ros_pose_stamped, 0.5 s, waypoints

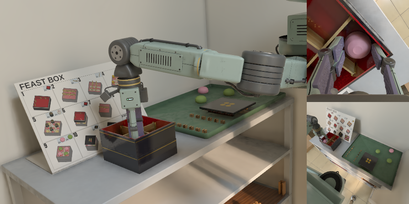R 506 452 98, -1 0 -100, -73 69 0, 48. Base. Camera -222 1027 458, 71 -64 -28, -69 -72 -10
pose: {position: {x: 0.5064, y: 0.4522, z: 0.0980}, orientation: {x: 0.396, y: -0.918, z: -0.001, w: 0.002}}
gripper: {position: 0.0482}
base: {forward: 0.0000, left: 0.0000, turn_left: 0.000}

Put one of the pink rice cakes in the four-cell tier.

pose: {position: {x: 0.5066, y: 0.4517, z: 0.1016}, orientation: {x: 0.394, y: -0.919, z: -0.001, w: 0.002}}
gripper: {position: 0.0330}
